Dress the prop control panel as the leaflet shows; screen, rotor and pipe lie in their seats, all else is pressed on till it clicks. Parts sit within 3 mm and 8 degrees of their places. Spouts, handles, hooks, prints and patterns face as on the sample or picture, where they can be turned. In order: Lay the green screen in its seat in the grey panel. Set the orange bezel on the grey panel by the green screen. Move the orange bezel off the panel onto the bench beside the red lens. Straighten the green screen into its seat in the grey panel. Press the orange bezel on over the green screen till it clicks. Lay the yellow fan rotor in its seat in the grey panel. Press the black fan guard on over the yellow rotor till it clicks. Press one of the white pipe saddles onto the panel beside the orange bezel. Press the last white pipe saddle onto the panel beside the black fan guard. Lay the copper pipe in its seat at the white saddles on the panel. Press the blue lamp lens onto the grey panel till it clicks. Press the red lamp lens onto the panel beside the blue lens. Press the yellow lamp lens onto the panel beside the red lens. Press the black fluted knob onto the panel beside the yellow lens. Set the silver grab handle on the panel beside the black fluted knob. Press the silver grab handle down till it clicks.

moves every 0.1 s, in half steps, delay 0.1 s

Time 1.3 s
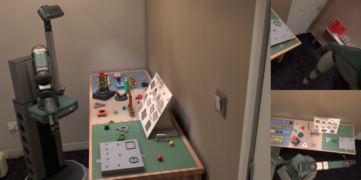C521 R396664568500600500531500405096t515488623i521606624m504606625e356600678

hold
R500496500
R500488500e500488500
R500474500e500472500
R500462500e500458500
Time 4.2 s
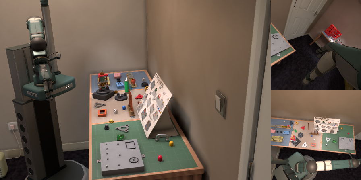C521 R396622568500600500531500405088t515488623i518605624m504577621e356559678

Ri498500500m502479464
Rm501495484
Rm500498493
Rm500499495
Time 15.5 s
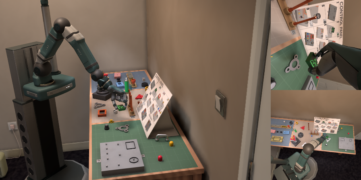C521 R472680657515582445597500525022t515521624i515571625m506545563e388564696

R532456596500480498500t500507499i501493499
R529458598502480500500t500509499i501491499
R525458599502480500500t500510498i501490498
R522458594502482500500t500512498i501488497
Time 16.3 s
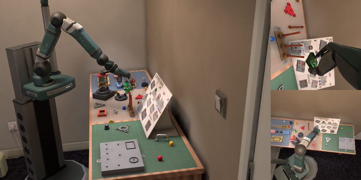C521 R482664692529582450587499549022t514521624i515570625m506545563e381558710

hold
hold
hold
hold
R500500500
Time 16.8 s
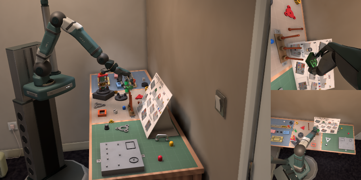C521 R482664694529582451587499550023t515520624i516571625m506545563e380557710

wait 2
B500500497
B500500489
B500500477
R499500498 B500500464
B500500452
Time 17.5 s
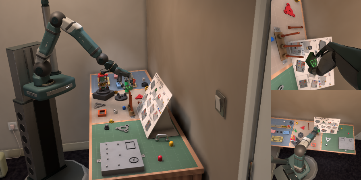C521 R481664690528582450588499547023t515520624i516571625m506545563e380557709

B500500442
R500500498 B500500434
B500500427
B500500422
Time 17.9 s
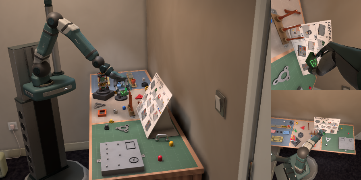C521 R474664667520582446595499533023t515520624i516571625m506545563e377557701

R498498500 B500500419
B500500418
B500500418
B500500421
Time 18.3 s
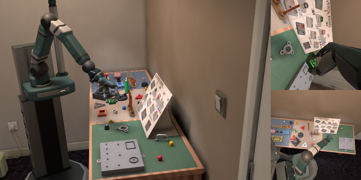C521 R457664636507582443599499510023t515520624i516571625m506545563e371557692

B500500427
R500500500 B500500435
B500500444
B500500453
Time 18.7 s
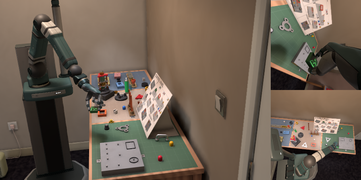C521 R436664611495582443599499489023t515520624i516571625m506545563e363557684

R500500500 B500500464
B500500477
R501500502
B508500498
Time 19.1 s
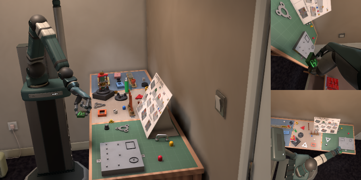C521 R423664601489582444598499478023t515520624i516571625m506545563e359557681

B522500501
B539500500
B551500499
B557500499
